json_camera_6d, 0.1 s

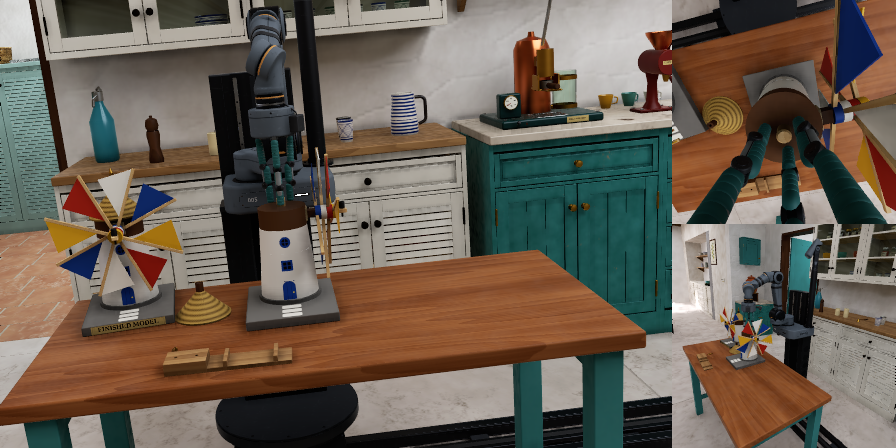R -125 -62 1656, 8 97 24, 81 -21 54, 35. Base. Camera 583, -9 -97 -24
{"arm": {"position": [-0.125, -0.062, 1.656], "rotation": [-0.573, -0.150, 0.805, 0.815, -0.206, 0.542], "gripper": 0.035}, "base": [0.000, 0.000, 0.000]}

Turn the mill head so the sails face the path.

{"arm": {"position": [-0.125, -0.057, 1.657], "rotation": [-0.573, -0.149, 0.806, 0.815, -0.205, 0.542], "gripper": 0.035}, "base": [0.000, 0.000, 0.000]}
